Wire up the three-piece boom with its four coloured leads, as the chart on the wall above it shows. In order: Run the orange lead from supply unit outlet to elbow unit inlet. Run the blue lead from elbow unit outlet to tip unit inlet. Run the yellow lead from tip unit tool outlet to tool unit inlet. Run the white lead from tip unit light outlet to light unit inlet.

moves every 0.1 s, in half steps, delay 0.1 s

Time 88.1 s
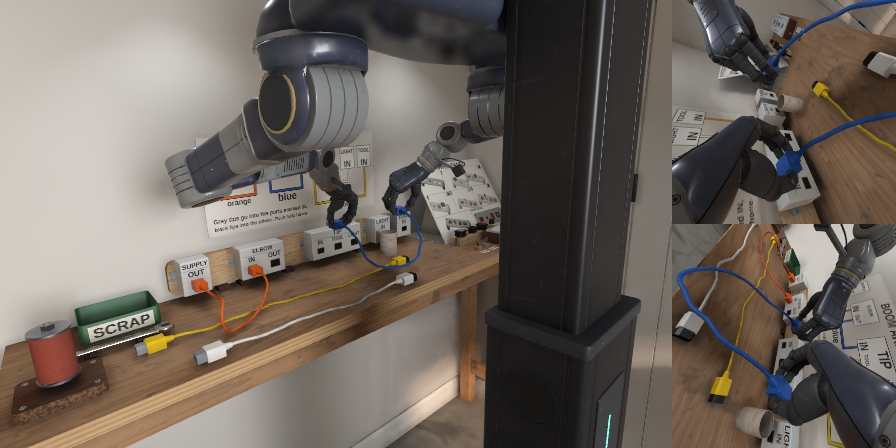C512 R543547513486588545404500471025t515527624i524567625m506567625r490543556l478542551e641481466 L498552504472588538421501439025t515474624i524434626m506433625r490457556l478459551e441509410

L498500494
L497500493
hold
hold
hold
L496514502497500499500
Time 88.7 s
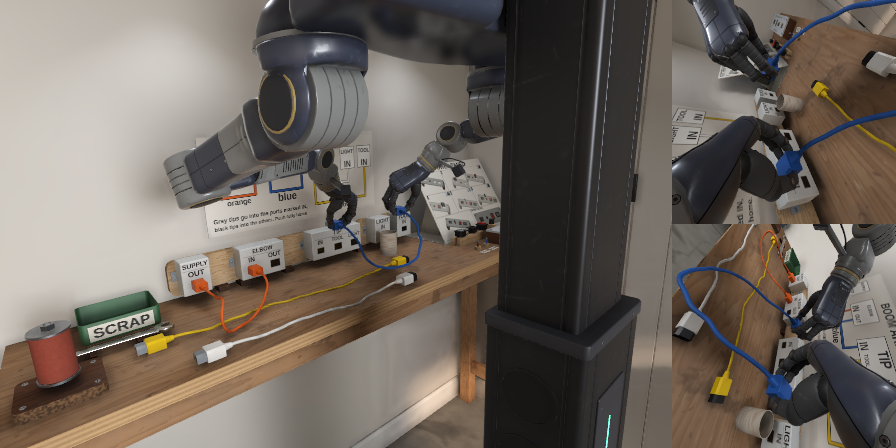C512 R543547513486588545404500471025t515527624i524567625m506567625r490543556l478542551e641481466 L498552503472588538421501439025t515474624i524434625m506433625r490457556l478459551e441509410

L492532508
L491550515499500498500e510516502
L488562518498498496500
L486568519497498497500t501486496
L486564519497500499500
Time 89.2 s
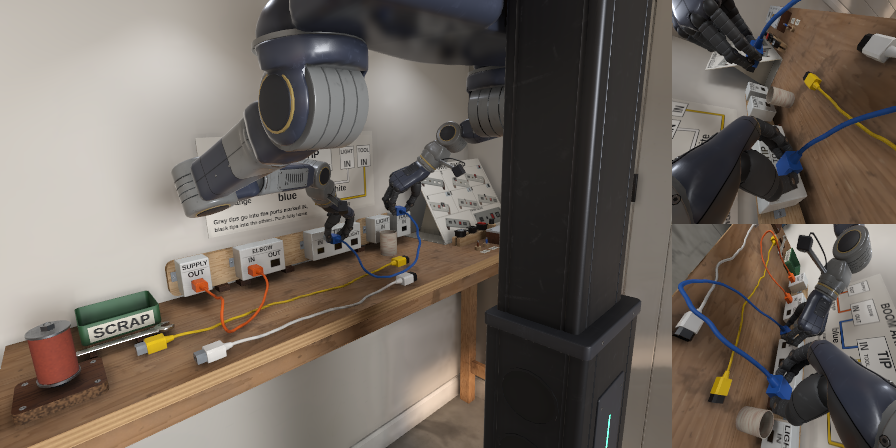C512 R543547513486588545404500471025t515527624i524567625m506567625r490543556l478542551e641481466 L496565507473589536421501438025t515474624i524434625m506433625r490457556l478459551e443513411

L486548519499500498500t502484496i499508498m500506498
L487530516t502483495i499509498m500507498
L489514511t502484496i499508498m500506498
L493504505500500500500t501487497i499507499m500505499
L496500502i499507498
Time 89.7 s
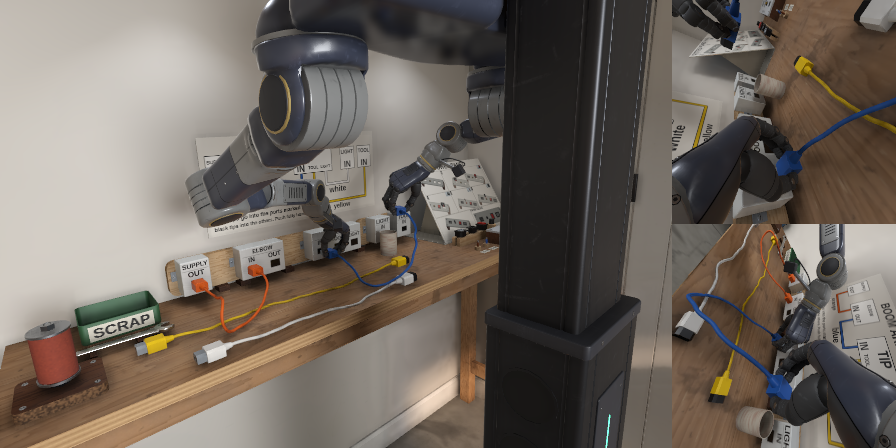C512 R543547513486588545404500471025t515527624i524567625m506567625r490543556l478542551e641481466 L492575512474590534421501438025t515473624i524433626m507433625r490457556l478459551e448518412

hold
hold
hold
hold
L497498497503498501500
L493496499506496500500
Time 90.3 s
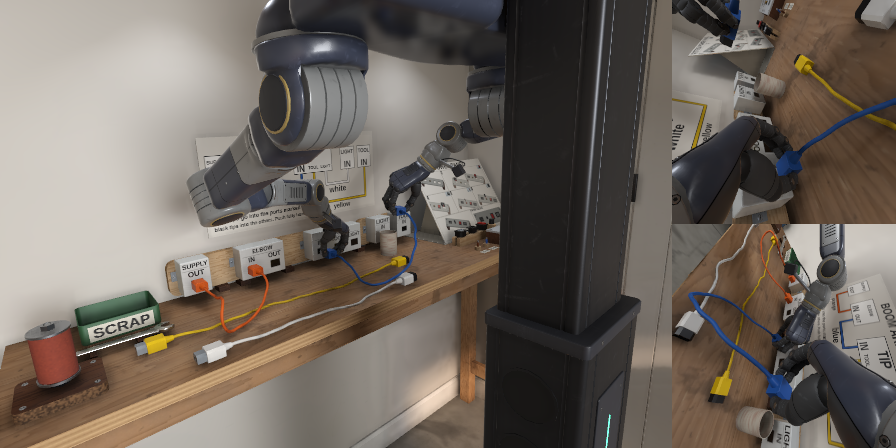C512 R543547513486588545404500471025t515527624i524567625m506567625r490543556l478542551e641481466 L492575513474590534421501438025t515474624i524434626m507433625r490457556l478459551e448518413

L496498500
L496498502
L497498503
L495498504
L493498505501502502500
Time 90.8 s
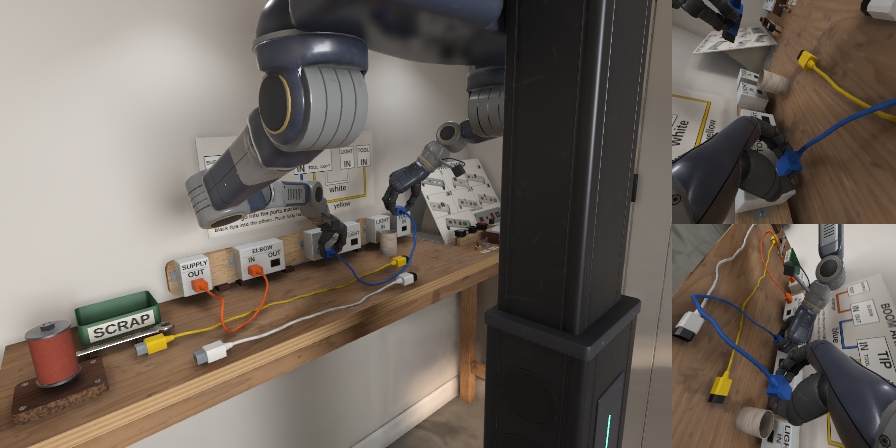C512 R543547513486588545404500471025t515527624i524567625m506567625r490543556l478542551e641481466 L491575514473589536422502437025t515474624i524434626m507433625r490457556l478459551e448518412

L491498504
hold
L496498500t502486497m499506498
Lt502484496i498508498m499507498
Lt502483495i498509498m499508497
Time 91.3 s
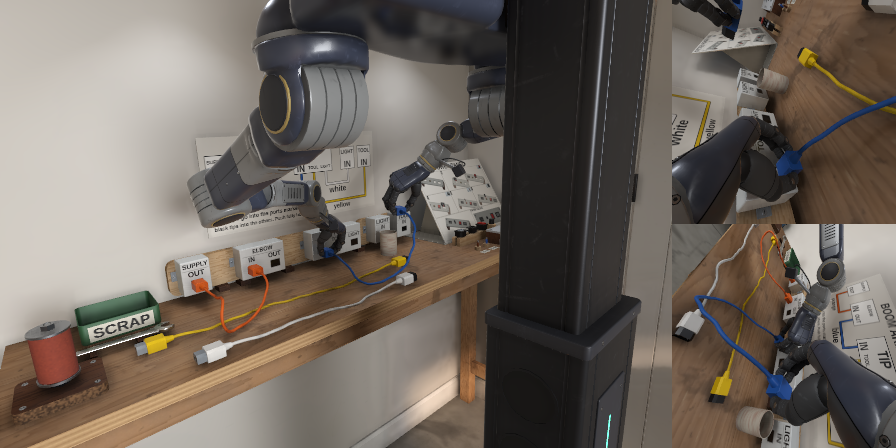C512 R544547513486588545404500471025t515527624i524567625m506567625r490543556l478542551e641481466 L490575515473589537422502438025t515473624i524433626m507433625r490457556l478459551e448518413

Lt502482495
hold
Li499510497
Lt502472490i498516495m499513495r500500501l500500501
Lt504459481i497523492m499520491
L493498499500502500500t505458479i497523491
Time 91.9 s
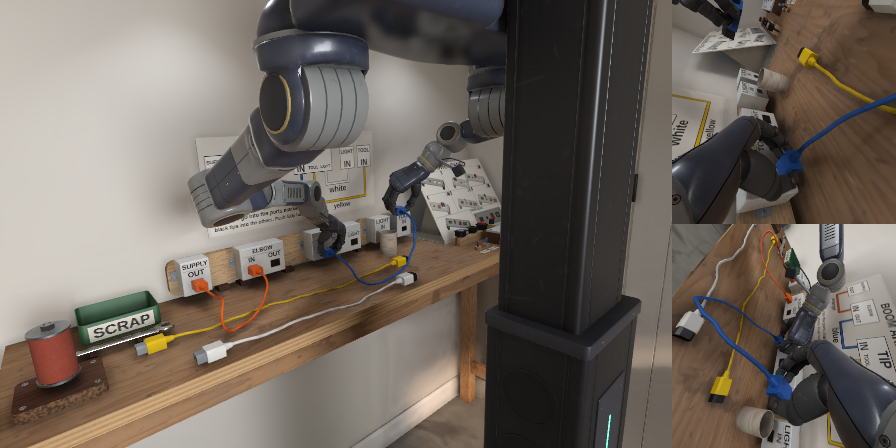C512 R544547513486588545404500471025t515527624i524567625m506567625r490543556l478542551e641481466 L490575515473589537422502438024t516472624i523433626m506433625r490458556l478459552e448518413

L488498503500504500500t505458479i497524491m499521490r500499500
L483498507503504501500l500500499e500492504
L479498511503506503500
R499500498 L475498513501506502500
L473498514503506501500
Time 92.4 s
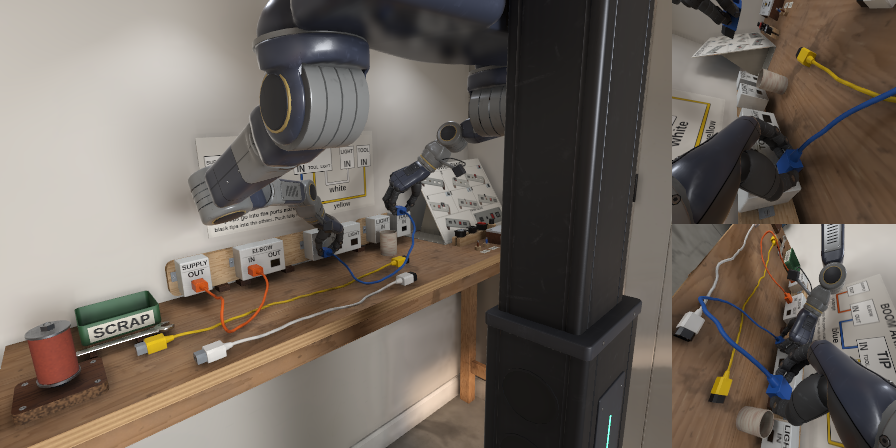C512 R544547513486588545404500471025t515527624i524567625m506567625r490543556l478542551e641481466 L488575517475589538418502443023t518471624i524433626m508433625r490457556l478459551e448517413

L469498515503506503500
L464500517503508503500
L462500518
L464500517503496503500
L465500515
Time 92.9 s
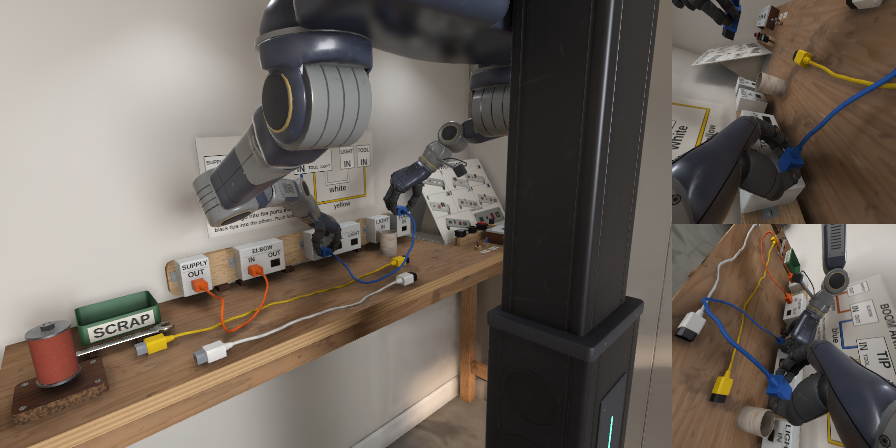C512 R544547513486588545404500471025t515527624i524567625m506567625r490543556l478542551e641481467 L487575518478589540414502449023t522470623i525431626m508432625r490457556l478459551e450518414

L464500513503500503500
hold
L469500515503492503500
L475500513503486501500
L482500508503486501500
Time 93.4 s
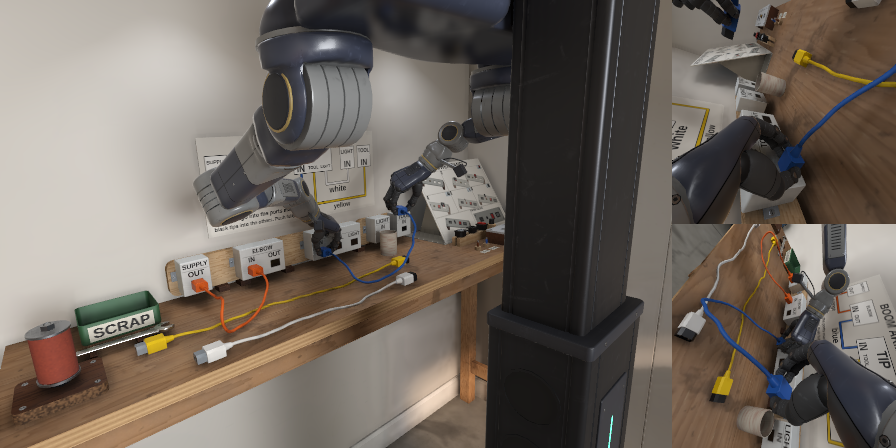C512 R544546513486588545404500471025t515527624i524567625m506567625r490543556l478542551e641481467 L486575518477589540415502447023t522469623i525431626m509432625r490457556l478459551e450518414

L491500504501486502500
L496500502500484500500e495486504
L499500498500488500500
hold
L496498500500496500500
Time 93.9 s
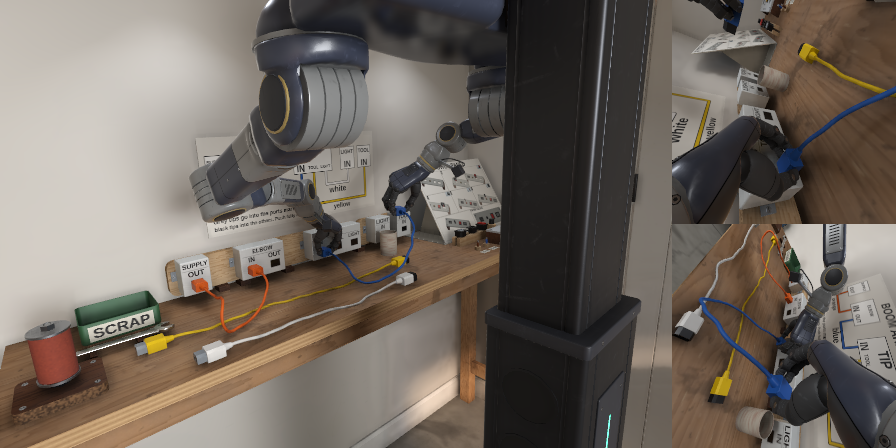C512 R543547514486588545404500471025t515527624i524567625m506567625r490543556l478542551e641481467 L487575518474589538420502441023t518470624i524432626m508432625r490457556l478459551e449516414

hold
Lt504459479i497525491m497521491r500500499
L497498499500496500500
L504498498500490500500
L506498498
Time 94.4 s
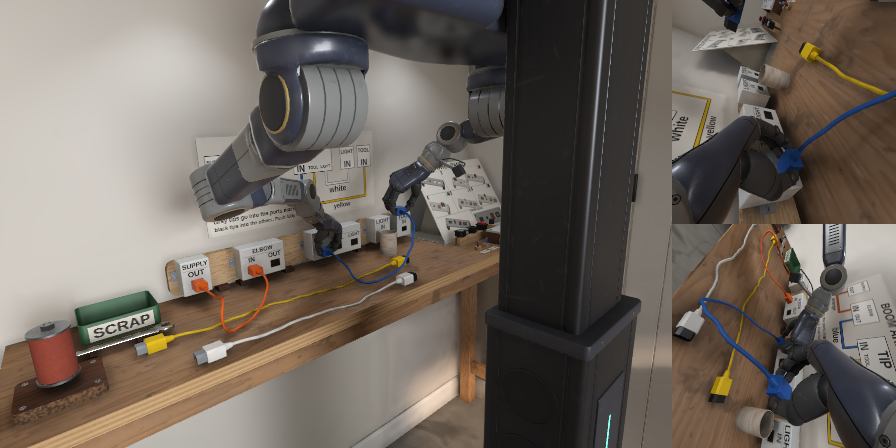C512 R544547513486588545404500471025t515527624i524567625m506567625r490543556l478542551e641481466 L487575518474589537421502439023t518471624i526433626m506432625r490457556l478459551e449516414

L502498499
Lt503477492i497512497m500511496
Lt500499500i500499500m500500501
Lt500501500i500498500m500498500
L499500498t500502500i501497500m499497500
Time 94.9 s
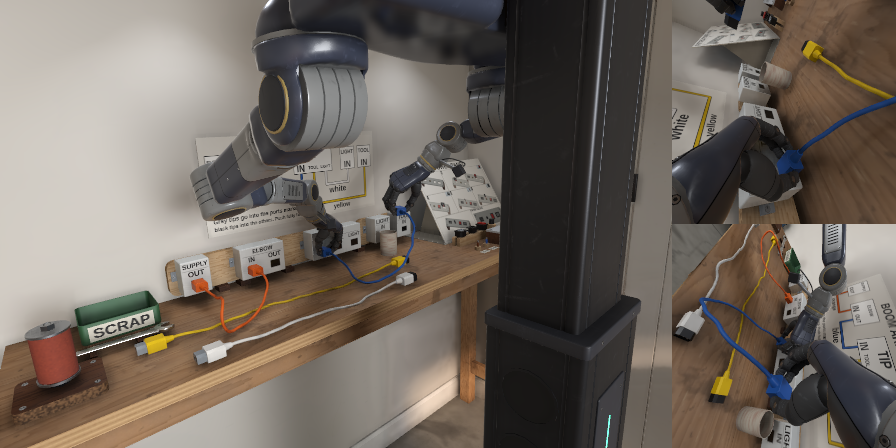C512 R544547513486588545404500471025t515527624i524567625m506567625r490543556l478542551e641481466 L488575518473589536423502437027t517474625i525432626m507432626r490457556l478459551e449515415

Lt500502499i500496500m500496499
Lt500507499i500494500m500493500r500501502l500500501
Lt499506499i499496499m500496500r500504504l501502505
Lt498504500m500499500r500501505l501501504
Lt498500501i499500500r500501503l501501506
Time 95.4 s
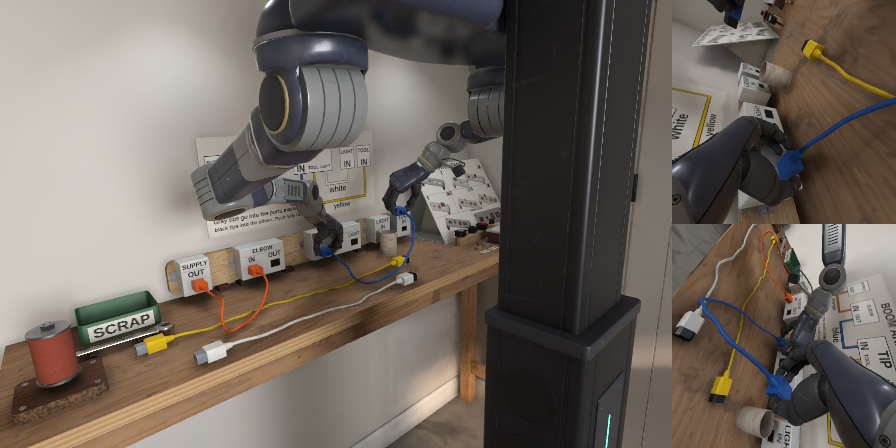C512 R544547513486588545404500471025t515527624i524567625m506567625r490543556l478542551e641481466 L488575518473589536423502437039t517480624i525426625m506425625r490459558l478460553e449515415

Lr500499505l501501504
Li499501500l501501504
Lt500499500l500500502
Rt502513497 Lr500500502l500500501
L500494496
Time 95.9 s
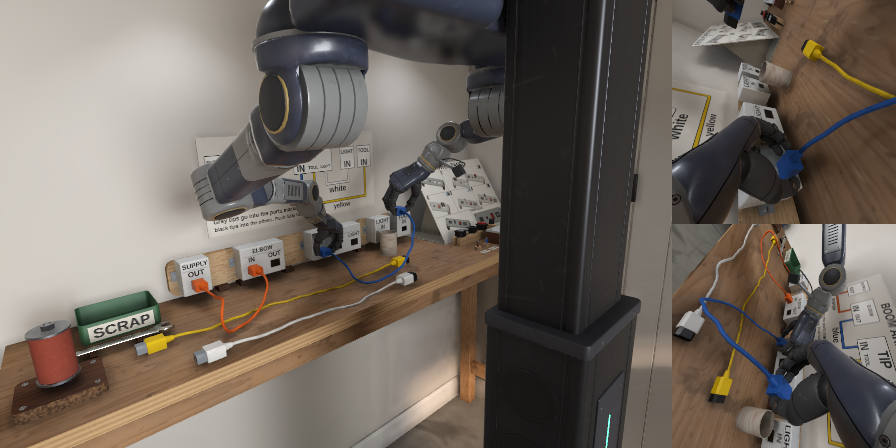C512 R544547513486588545404500471025t515527624i524567625m506567625r490543556l478542551e641481466 L488575518473589536423502437037t515479625i524427625m506427625r490459564l479461559e449515415

L501486493
L505474487r500501501
L511462480
R497498497 L518448471e477472492
R493498494 L520438459
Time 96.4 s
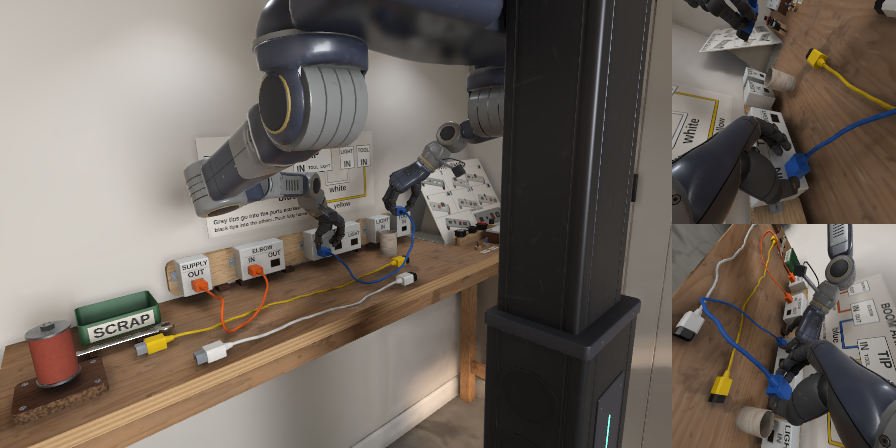C512 R543547513486588545404500471025t515527624i524567625m506567625r490543556l478542551e641481466 L490567514473589536423502437037t515479624i524427625m506427625r490460566l479461559e445512413

R482496493500498500500 L514438446500496500500
R465496489500494500500 L502444432500490500500
R448494485500492500500 L484454422500486500500
R432494479500492500500e453476554 L467464416498484501500
R423494476502492499500e443470561 L459472413498480501500
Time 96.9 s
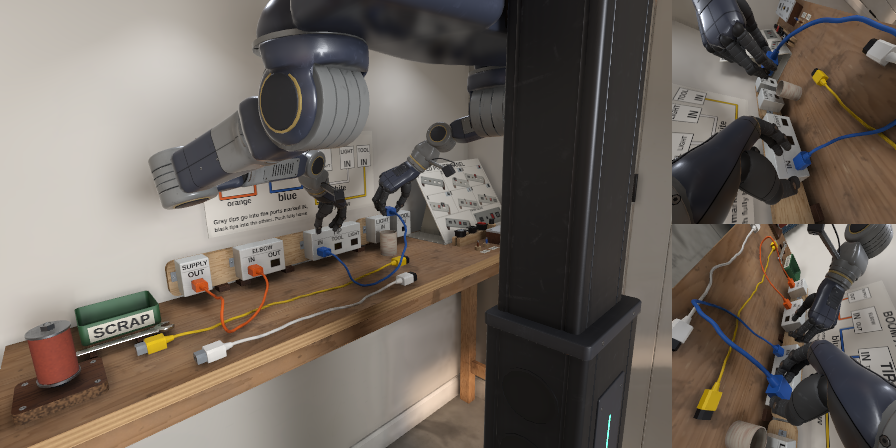C512 R532546511484588544406500466025t515527624i524567625m506567625r490543556l478542551e634478476 L488552495469589534429502429037t515479624i524427625m506427625r490460566l479461559e434508402

R418494476500490500500e434478560 L456474410498478501500
R418494476500490500500e428482556 L453476409498478501500
R418492476500490500500e430488551 L451476410498480501500
R421494473501488502500e428490546 L448476413498480501500
R421500468501488502500 L443478416498478501500
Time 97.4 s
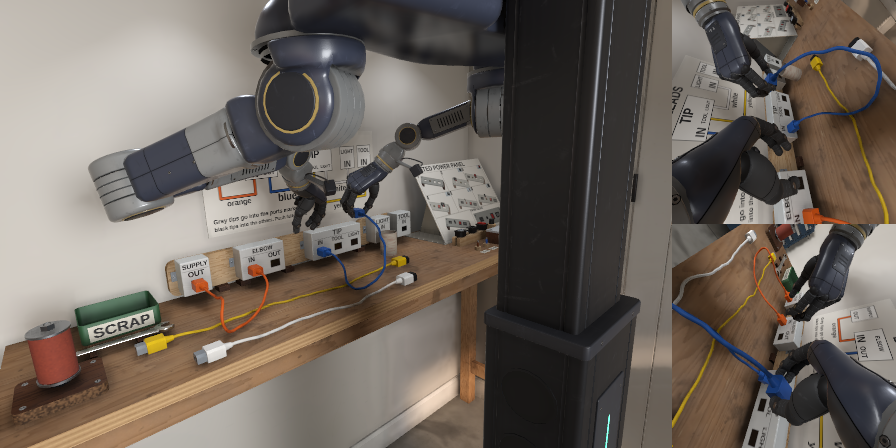C512 R511545505481589542409500457025t515527624i524567625m506567625r490543556l478542551e619474488 L476546473463589527443502418037t515479624i524427625m506427625r490460566l479461559e426508385

R424506463500490500500 L438482420498476501500e481492415
R425510456500490500500 L431484425499476503500e487490412
R426512453501488502500 L426484427499476503500e493488407
R428514452501488502500 L427486429498476501500
R429514450501488502500e418510517 L427486431498476501500
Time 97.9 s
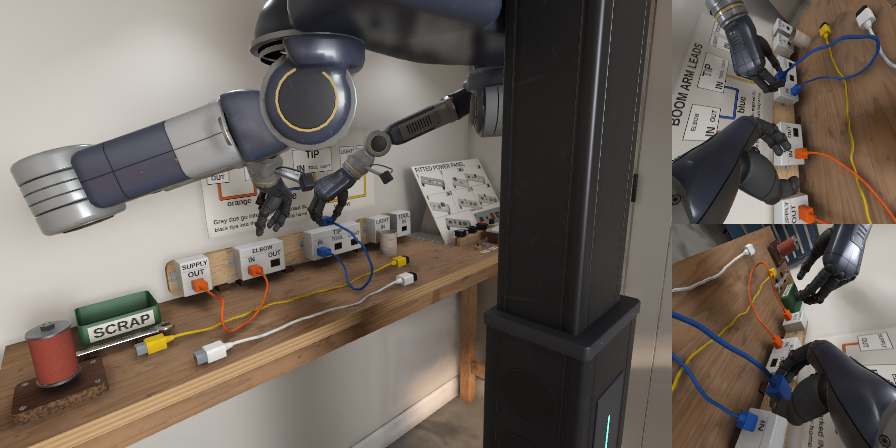C512 R489548494476588540415500448025t515527624i524567625m506567625r490543556l478542551e596472498 L457541452457589518463501407037t515479624i524427625m506427625r490460566l479461559e422506360

R430514452500488500500e419512513 L427484431498476501500
R433512454500490500500t501514496e423518509 L431486434498478501500
R442510460499492503500e432520503 L439488443498482501500
R456508469499492503500t501516496i499492498m500493498 L453490457499486503500
R472506479500494500500t501514497i499493498m500494498 L470492471501490502500
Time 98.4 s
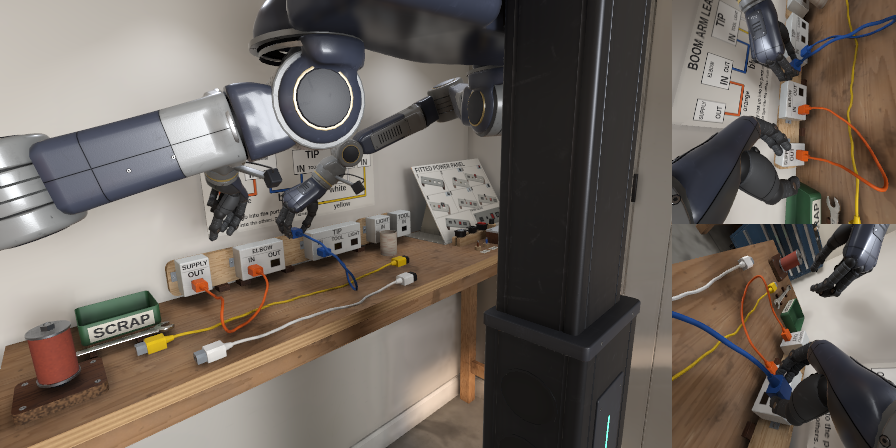C512 R470552482472589537420500440025t515527624i524567625m506567625r490543556l478542551e575476501 L438538434454589509482500402037t515479624i524427625m506427625r490460566l479461559e427504334

R486502488t501513497 L485494485500494500500
R498500494
hold
hold
hold
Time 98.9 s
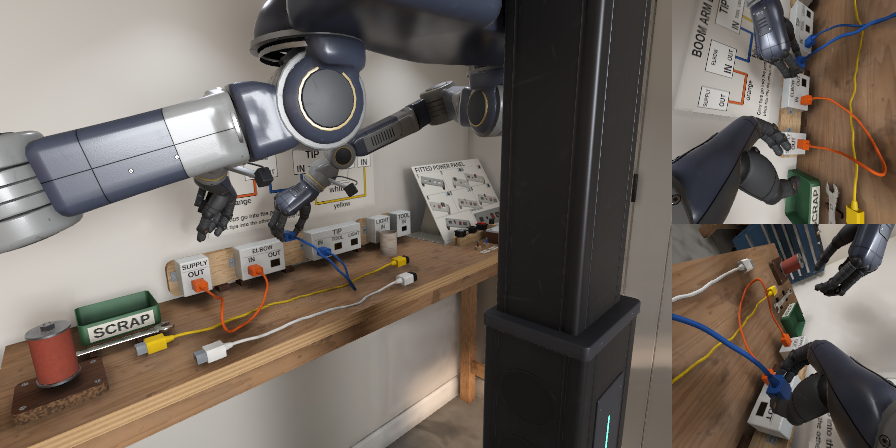C512 R467552480471589537421500438025t515527624i523567625m507567625r490543556l478542551e570477501 L435537431454589507486500401037t515479624i524427625m506427625r490460566l479461559e429504329

hold
L504498500
R504498500
L504498500
hold
hold
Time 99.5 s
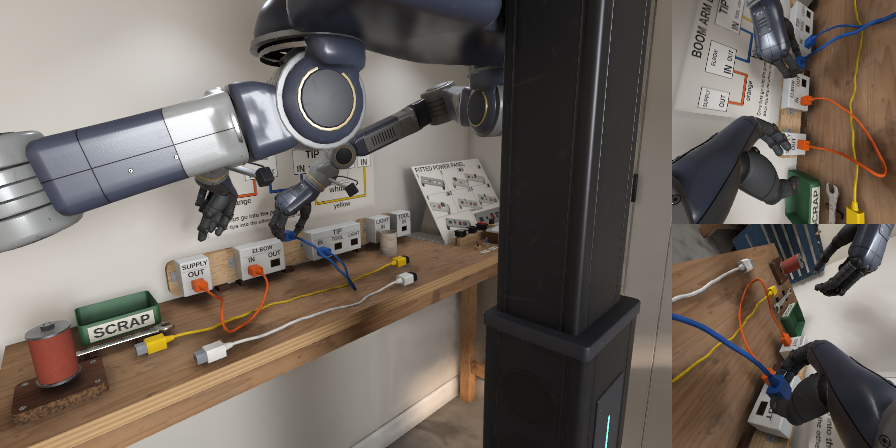C512 R468552480471589537421500438025t515527624i523567625m507567625r490543556l478542551e570477501 L435537431454589507486500401037t515479624i524427625m506427625r490460566l479461559e429504330

R499514503501500502500
R495534509
R491552515500500504500e490538502
R488564518500500506500e486546502
R486568519e487550499
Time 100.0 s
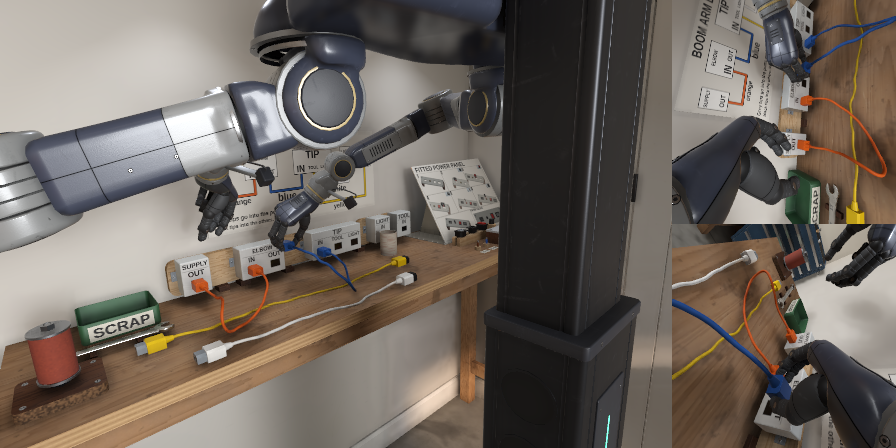C512 R465563484469588537421498438025t515527624i523567625m507567625r490543556l478542551e568485501 L435537431454589507486500401037t515479624i524427625m506427625r490460566l479461559e429503330

R488564518502502504500t502514496e483550496
R488548518502502504500t502513497e485538495
R489530515t502515496m499493498e490528496
R494514511501500502500t501513497m499494498e492518497
R497504508e495512498
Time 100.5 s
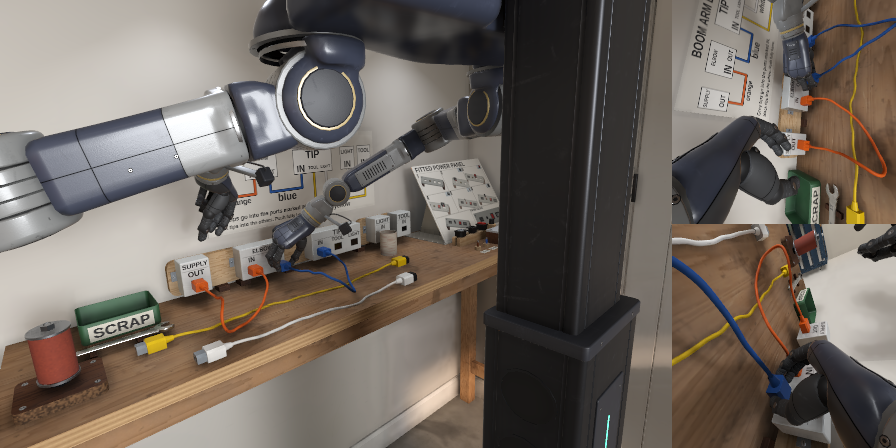C512 R462575488468587537421497439025t515527624i523567625m506567626r490543556l478542551e565494500 L435537431454589507486500401037t515479624i524427625m506427625r490460566l479461559e429503330

R500500504e497506499
hold
hold
R501498497
hold
R501498502503500503500
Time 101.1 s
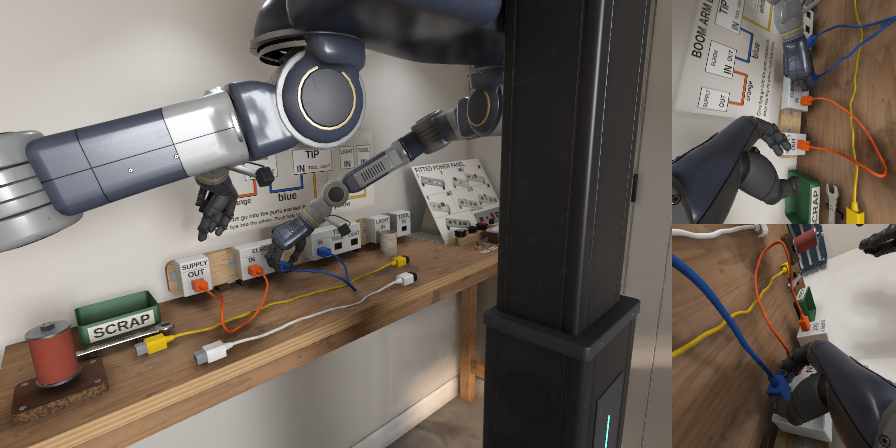C512 R461575489467587538421497439025t515527624i523567625m506567626r490543556l478542551e565495500 L435537431454589507486500401037t515479624i524427625m506427625r490460566l479461559e429503330

R499498503506500504500
R499498503
R499498503
R499500503
R498500505
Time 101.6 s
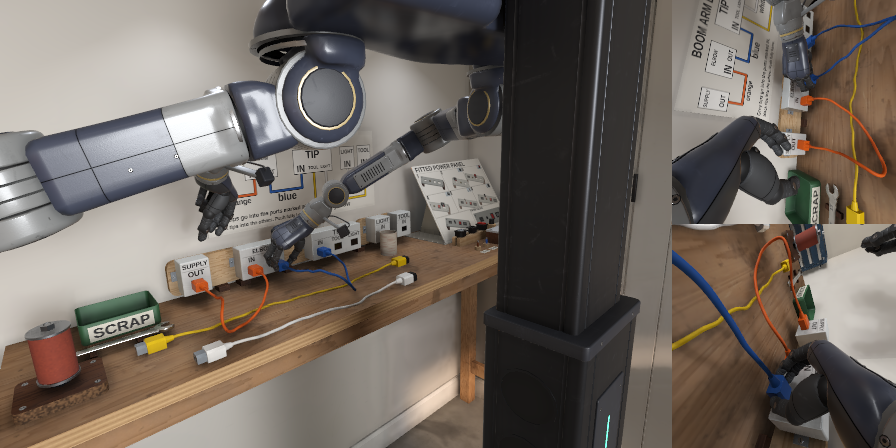C512 R460575491466585540421497439025t515527624i523567625m506567626r490543556l478542551e564495500 L435537431454589507486500401037t515479624i524427625m506427625r490460566l479461559e429503330

R497498508501498502500
R497498508
Rt501515496m500493498e497506499
Rt501517496i499492498
Rt501519495i499491498m500492497
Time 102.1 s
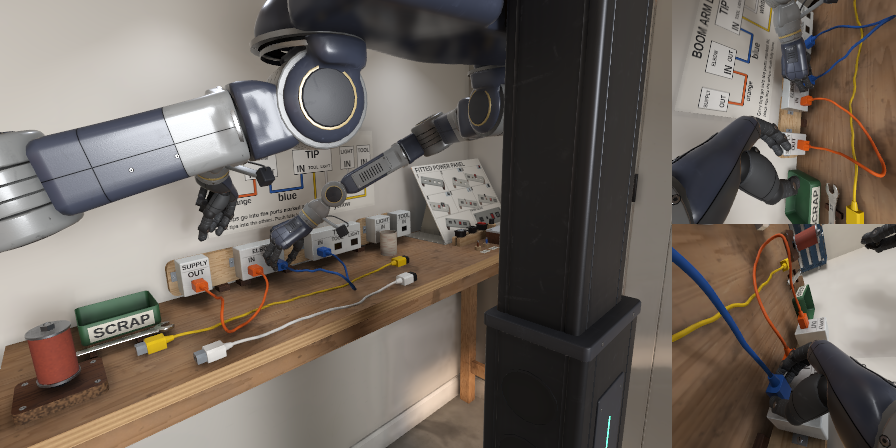C512 R459575492465585539422497438025t516527624i524567625m506567625r490543556l478542551e564496500 L435537431454589507486500401037t515479624i524427625m506427625r490460566l479461559e429504330

Rt500518495
hold
R501498502t500523492i499488496m499489496r500500501
R502498504500498500500t502536485i498481494m499482493l500500501
R500498504t503542480i497477492m499479491
R499498507503498501500t503542479m499479490
